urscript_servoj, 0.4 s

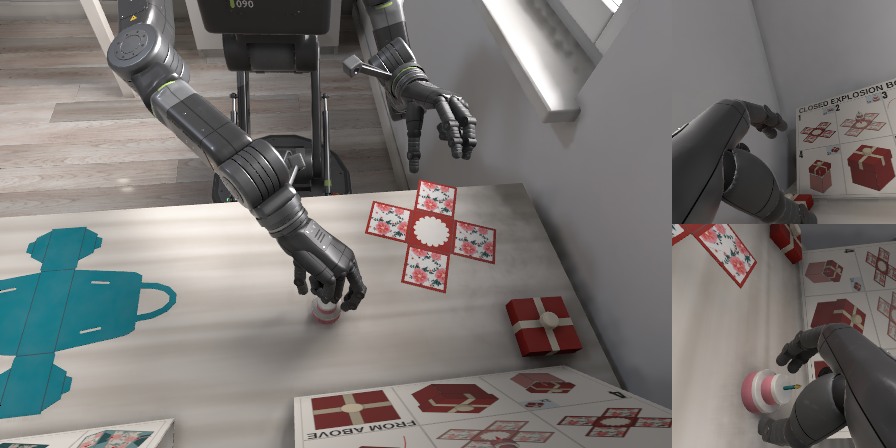R joints 90 -6 -72 36 76 -48 -36, 717 101 45, 34 -5 -94, 37 92 9, 56, tips 15 11 124, 24 83 126, 6 83 125, -10 40 66, -21 39 59. L joints 25 21 -8 133 -22 -61 52, 558 275 179, 87 4 -50, -44 -41 -80, 89, tips 15 5 125, 24 -99 125, 6 -99 125, -10 -40 66, -21 -39 60. Torso joints 184. Base. Camera 979 68 638, -55 8 -83, 7 100 6
servoj([1.5793, -0.0989, -1.2531, 0.6309, 1.3221, -0.8404, -0.6367]) # right
rq_move(105) # right
set_thumb([0.015, 0.011, 0.124]) # right
set_index([0.024, 0.083, 0.126]) # right
set_middle([0.006, 0.083, 0.125]) # right
set_ring([-0.010, 0.040, 0.066]) # right
set_little([-0.021, 0.039, 0.059]) # right
servoj([0.4369, 0.3606, -0.1387, 2.3183, -0.3797, -1.0607, 0.9100]) # left
rq_move(19) # left
set_thumb([0.015, 0.005, 0.125]) # left
set_index([0.024, -0.099, 0.125]) # left
set_middle([0.006, -0.099, 0.125]) # left
set_ring([-0.010, -0.040, 0.066]) # left
set_little([-0.021, -0.039, 0.060]) # left
set_torso([0.184])
set_base([0.000, 0.000, 0.0000])

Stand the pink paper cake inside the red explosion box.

servoj([1.5810, -0.1307, -1.2391, 0.5642, 1.3390, -0.8325, -0.6853]) # right
rq_move(190) # right
set_thumb([0.015, 0.028, 0.124]) # right
set_index([0.024, 0.064, 0.126]) # right
set_middle([0.006, 0.065, 0.125]) # right
set_little([-0.021, 0.039, 0.060]) # right
rq_move(18) # left
set_index([0.024, -0.099, 0.126]) # left
